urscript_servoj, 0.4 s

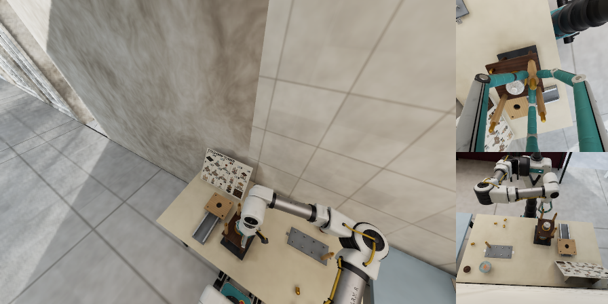R joints 103 14 -85 114 -75 92 149, 292 80 329, -2 2 -100, -66 75 3, 18, tips 0 -14 199, 14 8 199, -13 8 199. Torso joints 403. Base. Camera 59 37 1149, 61 35 -71, 50 -87 0
servoj([1.8003, 0.2478, -1.4757, 1.9915, -1.3047, 1.5986, 2.6035])
rq_move(229)
set_thumb([0.000, -0.014, 0.199])
set_index([0.014, 0.008, 0.199])
set_middle([-0.013, 0.008, 0.199])
set_torso([0.403])
set_base([0.000, 0.000, 0.0000])

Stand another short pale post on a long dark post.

servoj([1.7839, 0.2492, -1.4900, 2.0005, -1.3254, 1.5851, 2.6063])
rq_move(251)
set_thumb([0.000, -0.009, 0.198])
set_index([0.006, 0.005, 0.196])
set_middle([-0.005, 0.004, 0.196])
